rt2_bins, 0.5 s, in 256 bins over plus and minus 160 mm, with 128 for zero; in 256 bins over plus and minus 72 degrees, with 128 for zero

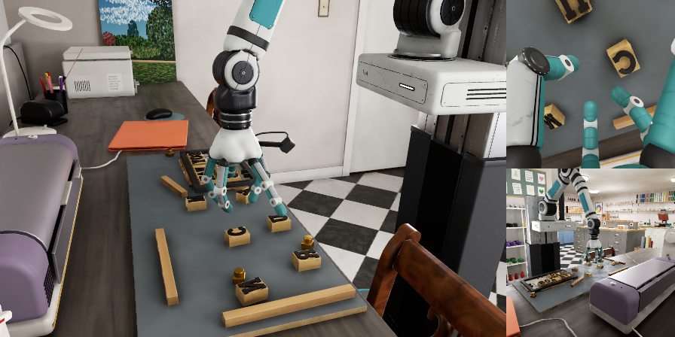R 510 143 79, 0 4 -100, 96 26 1, 50, tips 0 -33 147, 112 -36 129, 19 27 146, -20 27 147, -111 -36 131. Base. Camera 622 858 436, -18 -91 -37, -98 19 1

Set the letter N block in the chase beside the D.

0 131 233 119 129 128 147 174 128 128 128 128 128 128 128 128 128 128 128 128 128 128 128 128 128 128
